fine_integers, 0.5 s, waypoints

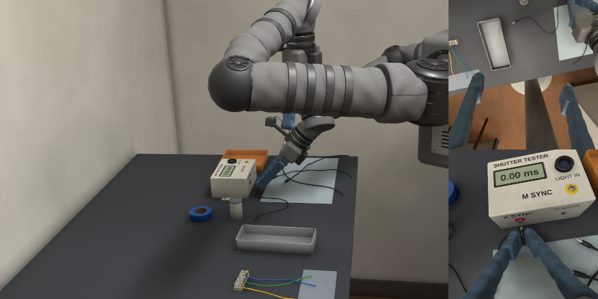R 587 106 851, 55 32 -77, 51 -86 0, 5. L 361 207 1110, 0 0 -100, 14 -99 0, 124. Camera -469 1309 1534, 66 -67 -34, -73 -68 -7
58736,10567,85117,-26986,-7339,-9806,545,36084,20663,111026,31334,2239,-2,12400

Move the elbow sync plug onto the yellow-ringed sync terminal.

60043,9109,91824,-25271,-2896,-6694,0,36086,20657,111028,31336,2237,0,12400
